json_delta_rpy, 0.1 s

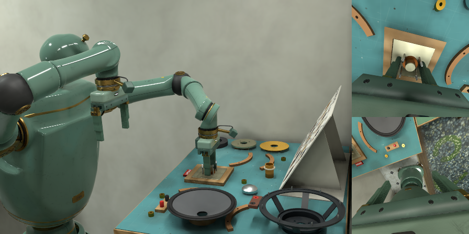R 405 -76 264, 0 0 -100, 0 -100 0, 110. L 542 265 29, 0 0 -100, 12 -99 -1, 48. Base. Camera 1145 -1004 616, -48 84 -27, 88 48 -7

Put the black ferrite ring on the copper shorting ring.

{"left": {"position": {"x": -0.4, "y": 0.1, "z": 5.4}}}
